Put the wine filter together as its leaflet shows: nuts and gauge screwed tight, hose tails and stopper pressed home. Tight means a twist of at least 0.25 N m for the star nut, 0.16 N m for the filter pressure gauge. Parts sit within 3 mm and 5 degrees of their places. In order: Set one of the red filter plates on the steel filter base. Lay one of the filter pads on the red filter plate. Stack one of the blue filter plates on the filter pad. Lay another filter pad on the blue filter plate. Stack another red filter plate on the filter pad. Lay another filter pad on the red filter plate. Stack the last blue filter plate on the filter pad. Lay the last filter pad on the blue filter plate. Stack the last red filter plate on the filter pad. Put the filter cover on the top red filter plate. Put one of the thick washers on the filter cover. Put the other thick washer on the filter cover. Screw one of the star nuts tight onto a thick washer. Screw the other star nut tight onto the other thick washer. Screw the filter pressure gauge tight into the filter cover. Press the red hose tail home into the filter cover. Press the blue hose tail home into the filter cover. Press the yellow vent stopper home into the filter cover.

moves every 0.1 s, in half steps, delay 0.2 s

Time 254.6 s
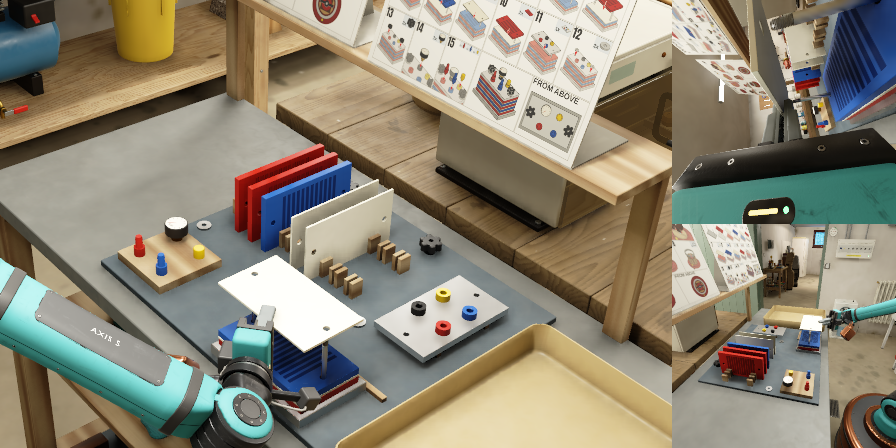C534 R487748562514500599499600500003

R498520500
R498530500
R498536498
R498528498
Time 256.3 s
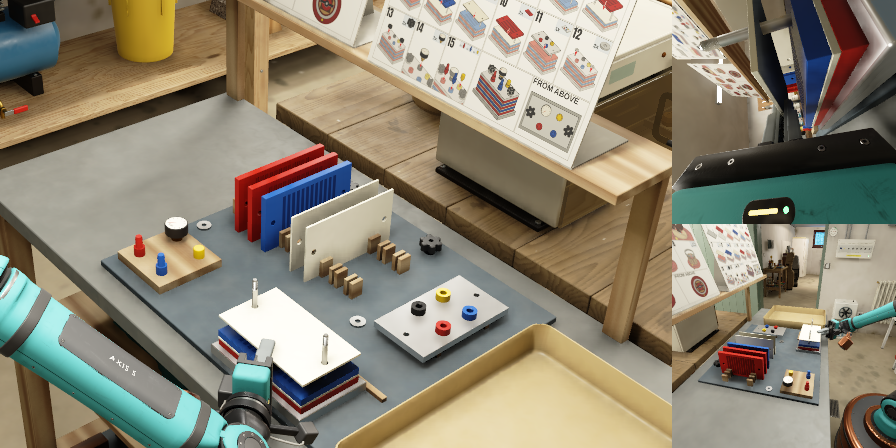C534 R487764562515500599499600500003

hold
R498498500500500500513
hold
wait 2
R491500494
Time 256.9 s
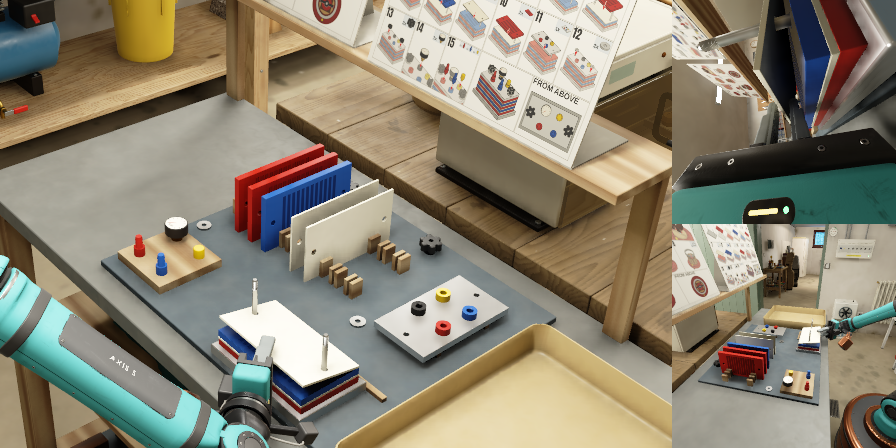C534 R487764562515500599499600500016

R480502484
R466504472
R456506464
R451502461500504498500
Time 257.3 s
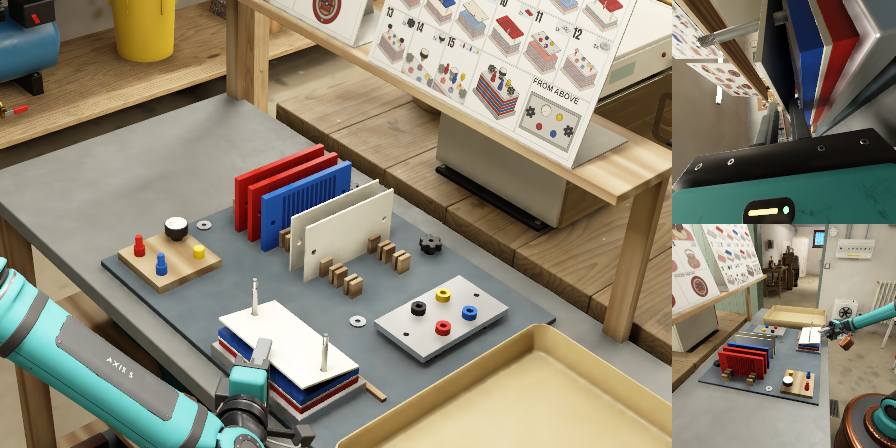C534 R485764559515500599499600500016

R452488465499508494500
R455470480498518492500
R458454502496526493500
R466446533498532498510
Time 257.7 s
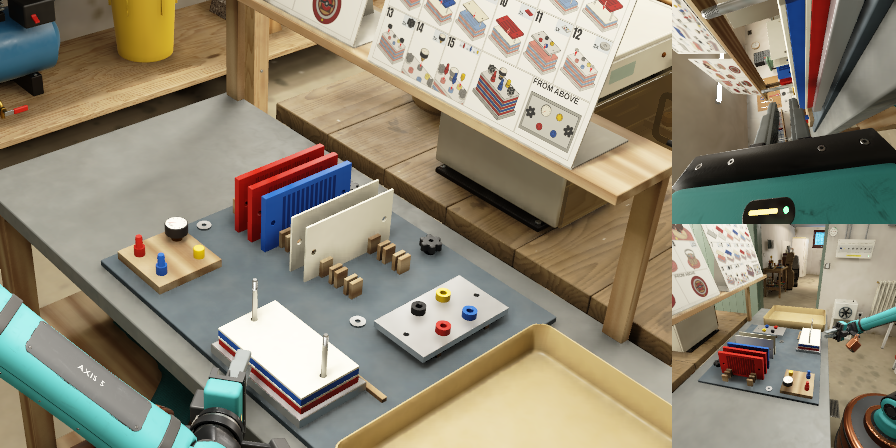C534 R478763553519500598502600500016

R474446564502534508500
R484450585505532517500
R492456595511526524500
R497464598514522528500
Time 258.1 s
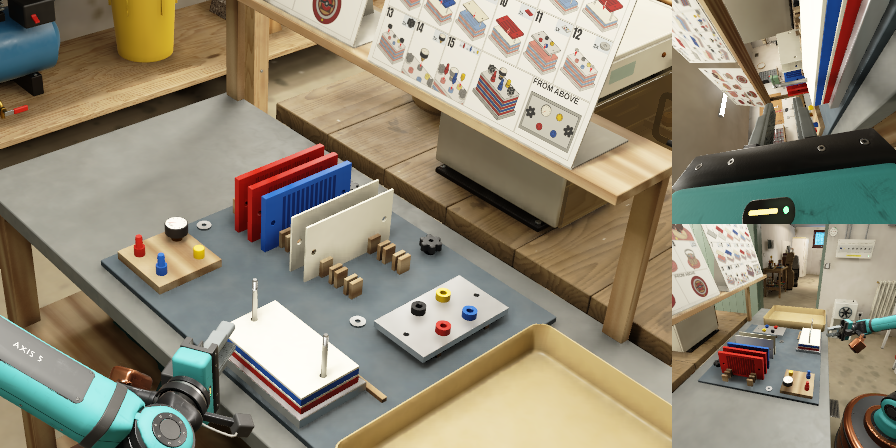C534 R473755562537500593499600500026

R502470602514518532500
R504474603515516536500
R506478603516514538500
R509480604516514540500
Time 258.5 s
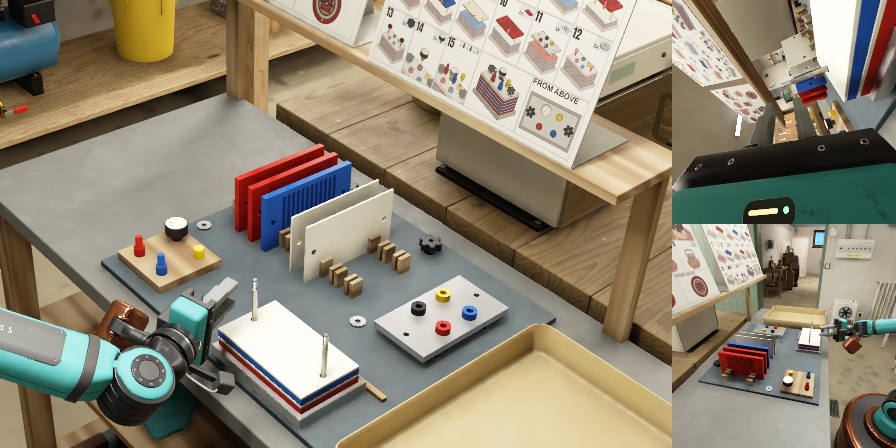C534 R473749579547501588482598509026

R511484608515514544500
R512486614515516546500
R516488619514518550500
R515490627511518557500
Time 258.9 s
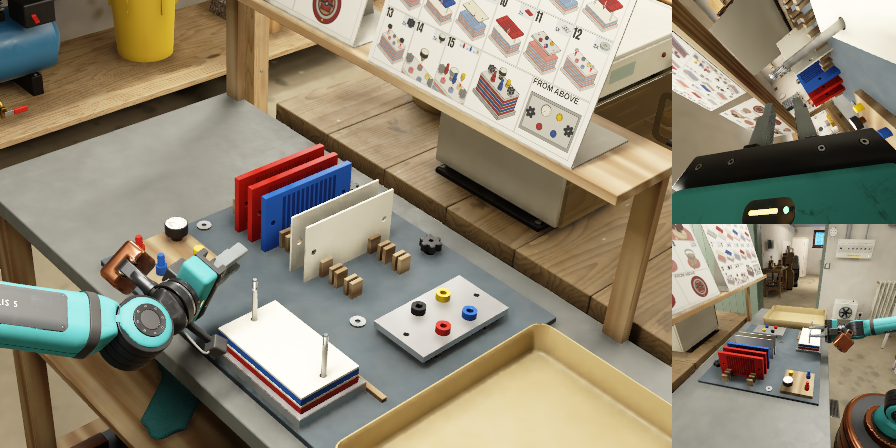C534 R475746600556507583457588521026

R517492635511522563500
R516496644509524567500
R517498647508528570500
R520500649506532570500
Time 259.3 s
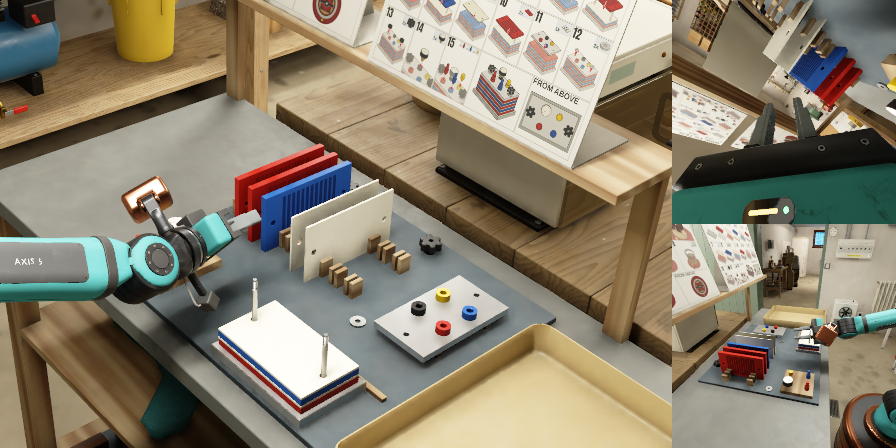C534 R478745619560521577435569532026

R519500647504536571500
R520502643503540567500
R520504639503542565500
R521506635501544565500
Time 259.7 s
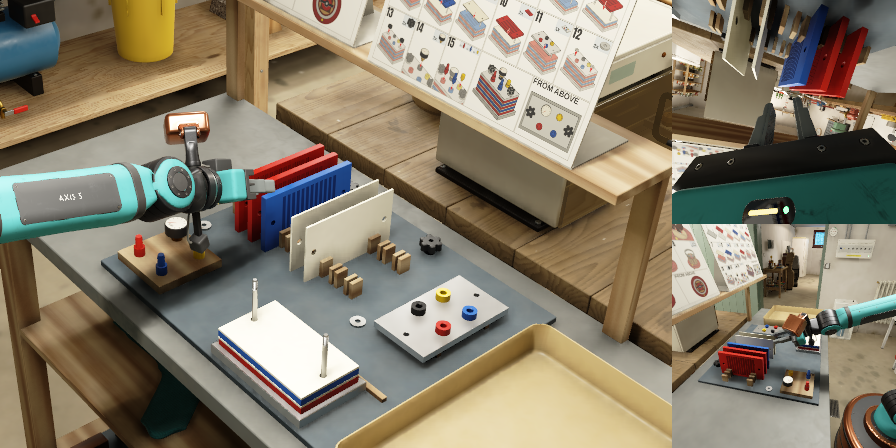C534 R482745644562545565421538549026

R519510627498542564500
R515514617498538560500
R511516594497530547500
R505516564496520531500
